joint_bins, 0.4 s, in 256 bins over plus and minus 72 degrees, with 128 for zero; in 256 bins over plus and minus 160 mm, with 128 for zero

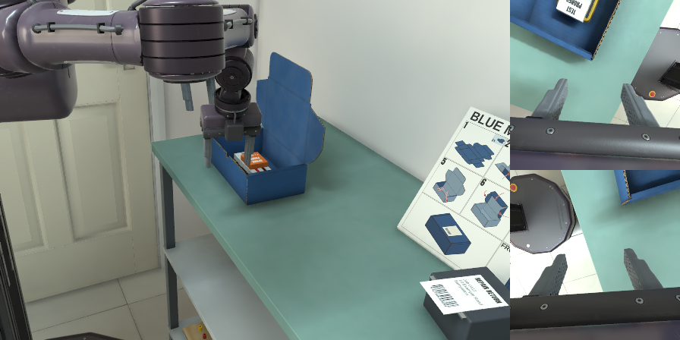R joints 101 47 -104 117 -70 8 73, 421 -118 1013, 0 20 -98, 100 -3 0, 70. L joints 90 66 -90 121 -77 1 85, 426 218 1012, 10 -18 -98, -87 -49 0, 66. Torso joints 796. Base. Camera 209 -1010 1470, 26 85 -46, 96 -27 4

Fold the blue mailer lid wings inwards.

128 128 128 127 128 128 128 163 128 128 128 127 128 128 128 153 128 112 126 143
